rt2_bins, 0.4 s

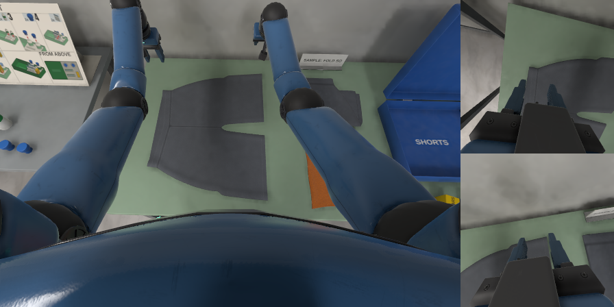R 847 -132 215, 60 -1 -80, -1 -100 0, 46. L 757 291 213, 21 -1 -98, -1 -100 0, 46. Base. Head 0 66. Camera 90 0 790, 41 0 -91, 0 -100 0

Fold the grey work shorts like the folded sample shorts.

0 129 128 99 128 128 128 130 128 128 99 128 128 128 130 128 128 128 128 128
